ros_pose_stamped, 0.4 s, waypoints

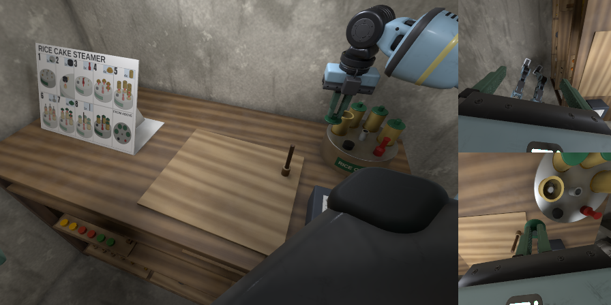R 404 -574 190, 0 0 -100, -77 -64 0, 12. L 376 163 291, 0 0 -100, 28 -96 0, 110. Base. Head -36 45. Camera 169 -48 537, 57 -42 -71, -59 -81 0
right_pose: {position: {x: 0.4044, y: -0.5738, z: 0.1899}, orientation: {x: -0.905, y: 0.424, z: 0.001, w: 0.001}}
right_gripper: {position: 0.0124}
left_pose: {position: {x: 0.3761, y: 0.1631, z: 0.2909}, orientation: {x: 0.990, y: 0.140, z: -0.001, w: 0.001}}
left_gripper: {position: 0.1100}
base: {forward: 0.0000, left: 0.0000, turn_left: 0.000}
head: {pan: -0.630, tilt: 0.786}

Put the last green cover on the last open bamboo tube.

right_pose: {position: {x: 0.4058, y: -0.6429, z: 0.1853}, orientation: {x: -0.905, y: 0.425, z: -0.001, w: -0.001}}
right_gripper: {position: 0.0087}
head: {pan: -0.629, tilt: 0.786}
